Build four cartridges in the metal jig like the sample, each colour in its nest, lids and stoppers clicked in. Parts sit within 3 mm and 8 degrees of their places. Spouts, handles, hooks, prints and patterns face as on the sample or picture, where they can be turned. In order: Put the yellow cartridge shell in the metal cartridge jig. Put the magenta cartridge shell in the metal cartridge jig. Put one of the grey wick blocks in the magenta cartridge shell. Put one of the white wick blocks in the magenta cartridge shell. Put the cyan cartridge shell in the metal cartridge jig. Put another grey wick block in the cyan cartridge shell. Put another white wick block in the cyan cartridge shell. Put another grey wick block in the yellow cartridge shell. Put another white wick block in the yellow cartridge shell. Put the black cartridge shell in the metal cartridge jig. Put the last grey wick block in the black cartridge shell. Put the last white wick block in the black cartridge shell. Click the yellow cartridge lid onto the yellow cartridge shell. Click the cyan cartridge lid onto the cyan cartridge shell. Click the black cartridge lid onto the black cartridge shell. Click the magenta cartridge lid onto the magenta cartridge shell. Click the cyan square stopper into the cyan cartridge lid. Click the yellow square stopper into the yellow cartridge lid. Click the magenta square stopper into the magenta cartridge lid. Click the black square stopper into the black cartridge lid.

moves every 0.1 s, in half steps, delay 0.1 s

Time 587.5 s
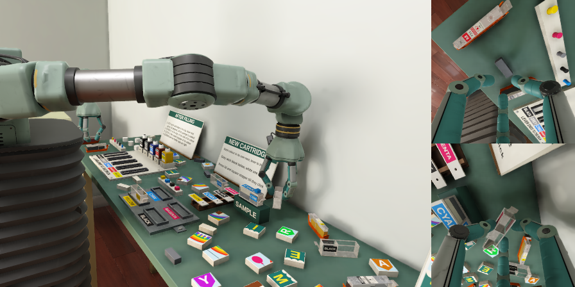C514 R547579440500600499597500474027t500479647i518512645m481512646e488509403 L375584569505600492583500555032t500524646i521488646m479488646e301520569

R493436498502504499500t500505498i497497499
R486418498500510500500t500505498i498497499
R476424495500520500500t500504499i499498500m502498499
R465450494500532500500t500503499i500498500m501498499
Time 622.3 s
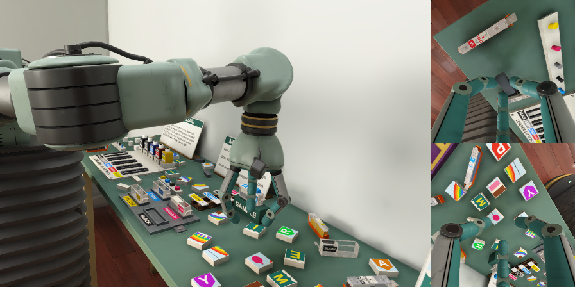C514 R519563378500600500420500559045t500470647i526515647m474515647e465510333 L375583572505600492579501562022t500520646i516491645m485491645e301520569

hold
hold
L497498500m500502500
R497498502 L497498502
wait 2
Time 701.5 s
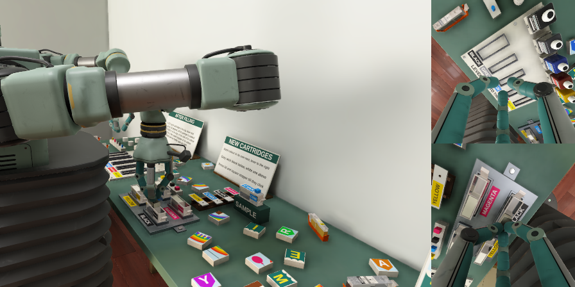C514 R466580429500600500416500446003t500492647i508505647m491505647e514505379 L415563535500600500584500555017t500516647i514492647m486491646e345511540

R498512497t500502499i497499499
R498520497t500505497i494496496m506496496
R498522497m505496496
R500520497
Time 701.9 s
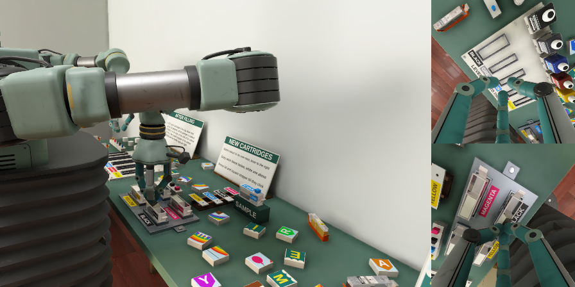C514 R466581429500600500416500446000t500494646i506505647m494505647e514506380 L415563535500600500584500555017t500516647i514492647m486491646e345511540

hold
hold
hold
hold
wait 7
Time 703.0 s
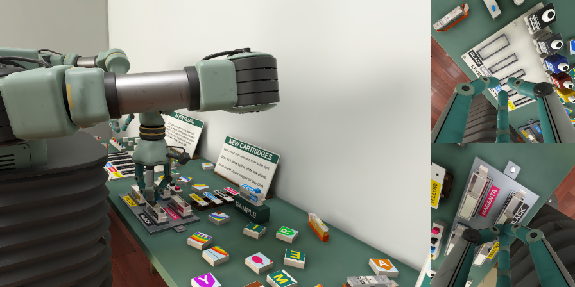C514 R466581429500600501416501446000t500495646i506506647m493506647e514507380 L415563535500600500584500555017t500516647i514492647m486491646e345511540

hold
hold
hold
hold
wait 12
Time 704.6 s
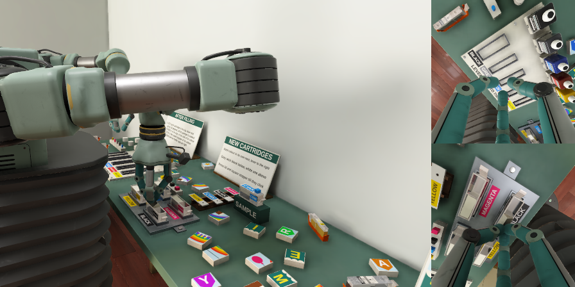C514 R466581429500600501416501446000t500495645i506506647m493506647e514507380 L415563535500600500584500555017t500516647i514492647m486491646e345511540

hold
hold
hold
hold
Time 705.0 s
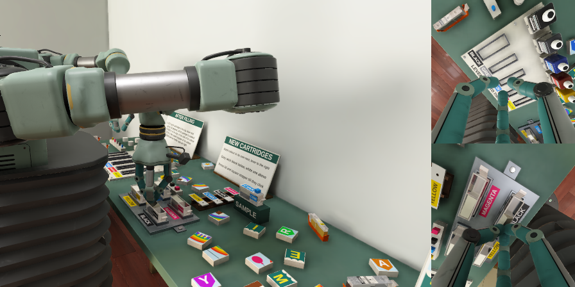C514 R466581429500600501416501446000t500495645i506506647m493506647e514507380 L415563535500600500584500555017t500516647i514492647m486491646e345511540

hold
hold
hold
hold
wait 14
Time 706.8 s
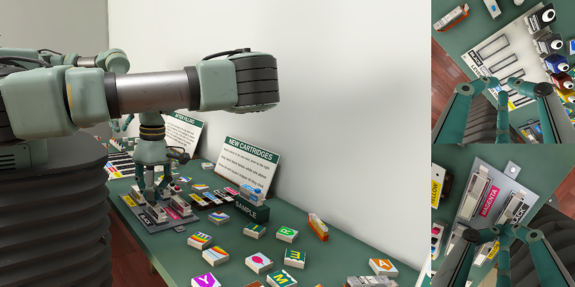C514 R466581429500600501416501446000t500495645i506506647m493506647e514507380 L415563535500600500584500555017t500516647i514492647m486491646e345511540

hold
hold
hold
hold
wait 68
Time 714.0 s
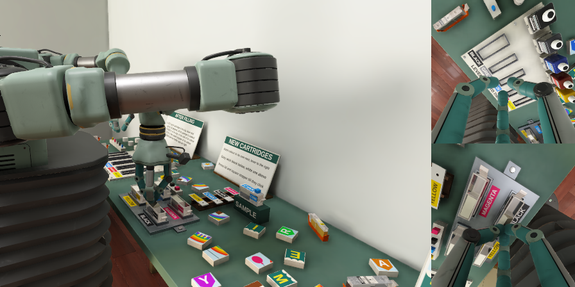C514 R466581429500600501416501446000t500495645i506506647m493506647e514507380 L415563535500600500584500555017t500516647i514492647m486491646e345511540

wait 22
R499506496
R499498496
R499488496
R498482497
R498480497500506500500
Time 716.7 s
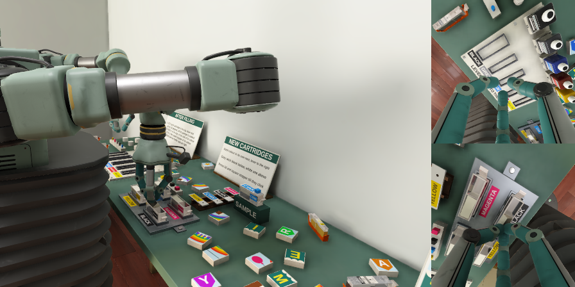C514 R466581429500600500416500446000t500494646i506505647m493505647e514506380 L415564535500600500584500555017t500516647i514492647m486491646e345511540

R496486495500514500500t500503499
R498492497500520500500t500495500i502500499m498500499
R498496497500524500500t500481501i515507500m485508500
R498498497500526500500t500478500i524513500m477513500
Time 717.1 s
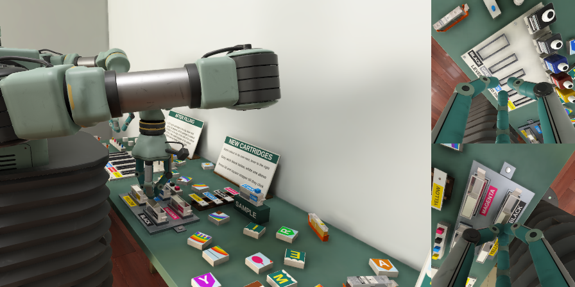C514 R465578428500600500412500452000t500493646i506505647m493505647e514505379 L415563535500600500584500555017t500516647i514492647m486491646e345511540

R496498495500528500500t500476500i522512500m479512500
R496500495500528500500
R496498495500528500500
R496498495500526500500
